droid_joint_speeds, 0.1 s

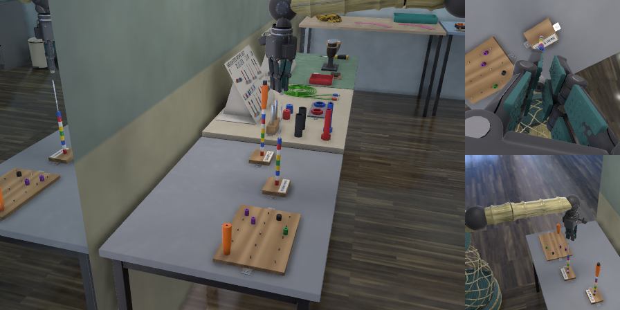R joints 129 23 41 66 -45 -82 53, 917 -245 350, 0 0 -100, -50 -86 0, 12. Torso joints 548. Camera 319 961 744, 48 -76 -43, -84 -54 1

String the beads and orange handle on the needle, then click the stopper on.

[-0.02, 0.00, 0.00, -0.03, 0.00, 0.00, -0.02, 1.00, 0.000]
